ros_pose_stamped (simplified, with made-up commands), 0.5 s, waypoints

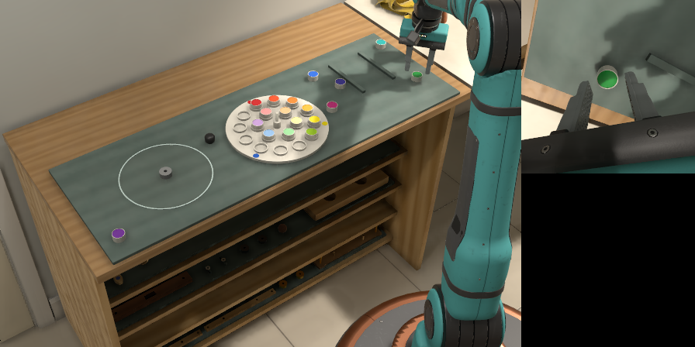R 668 -233 49, 0 0 -100, 62 79 1, 40. Camera -590 687 1123, 68 -26 -69, -38 -93 -2
pose: {position: {x: 0.6682, y: -0.2327, z: 0.0493}, orientation: {x: 0.328, y: 0.945, z: 0.003, w: 0.001}}
gripper: {position: 0.0403}

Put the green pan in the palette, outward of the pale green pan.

pose: {position: {x: 0.6681, y: -0.2323, z: 0.0301}, orientation: {x: 0.328, y: 0.945, z: 0.003, w: 0.001}}
